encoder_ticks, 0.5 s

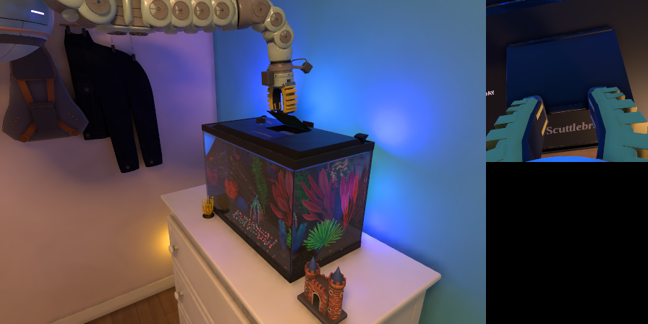R joints -56 29 13 2 2 -30 -14, 652 313 365, 5 5 -100, 70 -71 0, 40. Torso joints 990. Camera 735 -507 482, -23 92 -32, 97 23 -2
1407,2381,2194,2065,2069,1707,1891,40,990

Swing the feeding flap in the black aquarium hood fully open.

1205,2358,2333,2088,2145,1696,1837,38,989
